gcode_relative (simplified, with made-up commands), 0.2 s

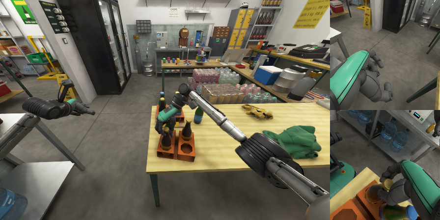R 467 -26 173, -18 -5 -98, -25 97 0, 20, tips 16 30 124, 24 62 125, 6 68 125, -10 43 56, -22 41 51. L 562 351 249, 48 -43 -76, -66 -75 0, 25, tips 17 -19 106, 17 -75 107, 6 -44 74, -10 -40 66, -21 -39 59. Base. Camera 105 -3 592, 79 -3 -61, -4 -100 0

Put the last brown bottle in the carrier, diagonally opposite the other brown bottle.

T1 G91 G1 X-1.0 Y-0.2 Z0.6 A0.0 B0.0 C0.0 S6.4
T1 M100 (thumb) -2.8 -25.5 11.0
T1 M100 (index) 2.0 12.7 4.6
T1 M100 (middle) 0.6 12.9 5.5
T2 G91 G1 X0.0 Y0.0 Z0.0 A0.0 B0.0 C0.0 S25.5
